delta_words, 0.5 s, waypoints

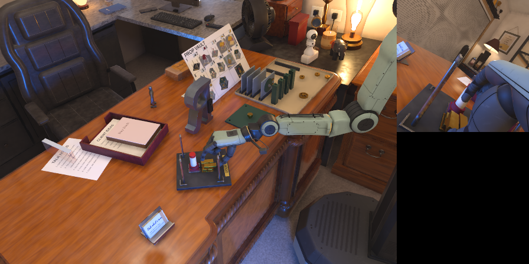R -22 920 900, -53 84 -9, -84 -54 -5, 35, tips 19 19 149, 20 93 150, 8 52 89, -13 48 80. Base. Camera 983, -5 65 76, 100 8 0

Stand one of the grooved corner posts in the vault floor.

R left 10 down 1 tipaway 0 close 1t500501500i500499500m500500500r500500499 B500500500
